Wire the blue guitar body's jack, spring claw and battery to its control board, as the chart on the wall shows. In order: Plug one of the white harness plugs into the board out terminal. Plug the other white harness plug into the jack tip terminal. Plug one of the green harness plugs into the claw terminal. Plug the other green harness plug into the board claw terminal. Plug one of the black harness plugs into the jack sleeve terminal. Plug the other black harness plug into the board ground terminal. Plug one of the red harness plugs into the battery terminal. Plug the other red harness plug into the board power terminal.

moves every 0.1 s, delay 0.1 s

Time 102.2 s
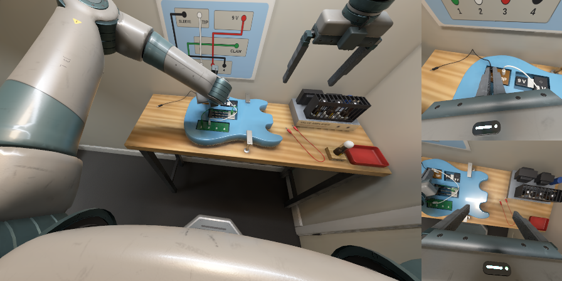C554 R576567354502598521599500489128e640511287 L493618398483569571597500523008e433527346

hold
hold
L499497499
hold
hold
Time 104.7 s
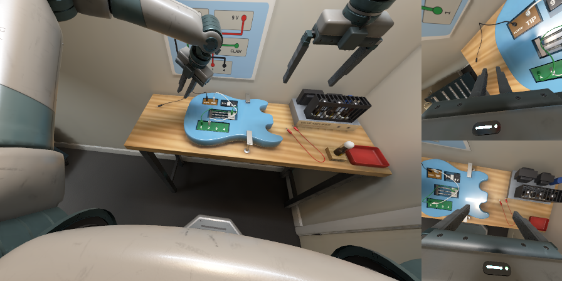C554 R576567354502598521599500489128e640511287 L463600381453587514569546444026e422510339

L457508493467519509500e493519506
L461509494466519507500e497522508
L467511494465518505500e502527510
L473513494466517503500e506529511
L481515494473513502500e508528510
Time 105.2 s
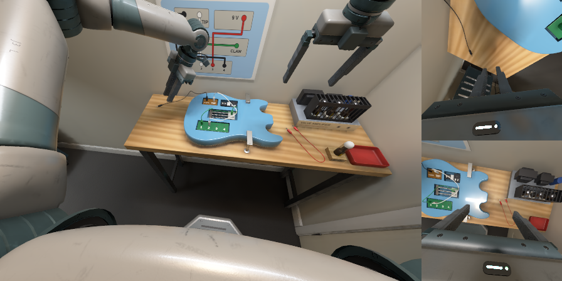C554 R576567354502598521599500489128e640511287 L448604378445582485547515413026e420519342

L487515495481509501500e508522508
L493511497490505500500
hold
L499502498499501500500
hold
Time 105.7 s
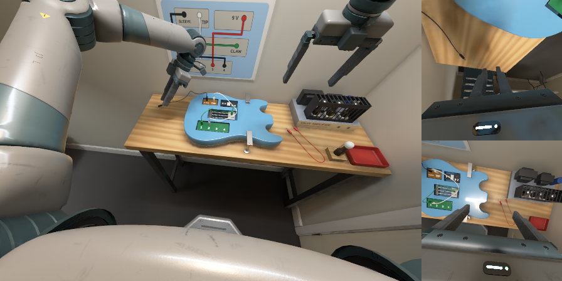C554 R576568354502598521599500489128e640511286 L445609377444579475539500408026e421524343

hold
hold
hold
L497486505506499490500
L494473511511498480500
L486469520516496473500
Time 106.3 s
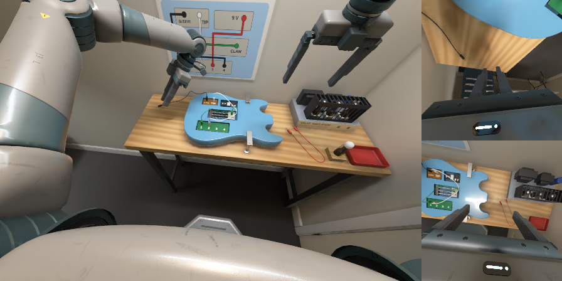C554 R576568354502598521599500489128e639511286 L445607378447582478540501408026e414521341

L478476526517496470500
L472490534516496469500
L469503538516496468500e429519470
L469518539515496468500e434529470
L472529536515495468500e439540471
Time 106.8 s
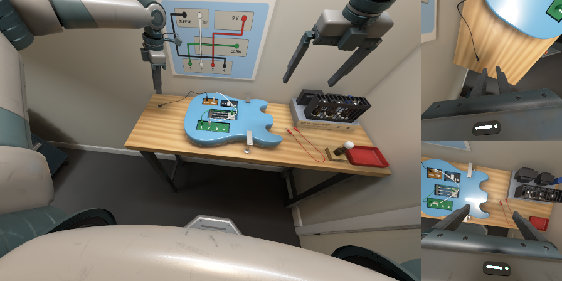C554 R576567354502598521599500489128e640511287 L436601391488599497546503411026e384523328

L477540530514495470500e446547472
L484546523513496473500e455548474
L490543514509497481500
L496535507
L500524502
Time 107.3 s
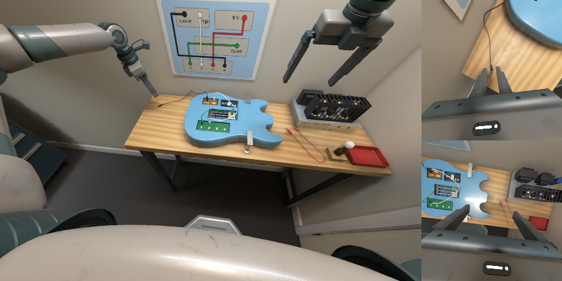C554 R576567354502598521599500489128e641511287 L428618401525596514551499414026e368540319

L501515500
L501508499501500500500
hold
L500501498
hold
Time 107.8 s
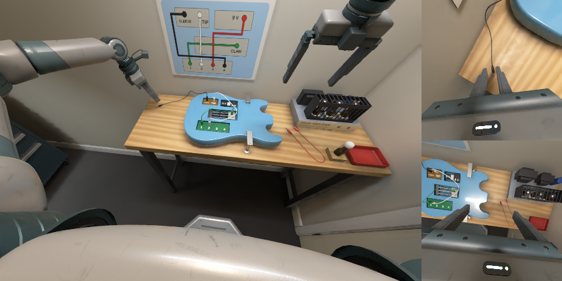C554 R576567354502598521599500489128e640511287 L428623402526595516552500414026e367542319

hold
hold
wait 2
L502498499
hold
hold
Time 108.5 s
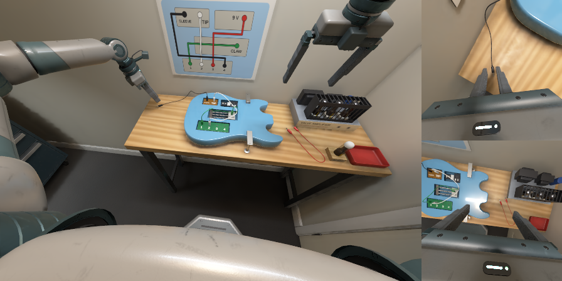C554 R576567354502598521599500489128e640511287 L428623402526595516552500414026e367542319

hold
hold
L501509498
L502518498
L502524498
L502524499501499499500
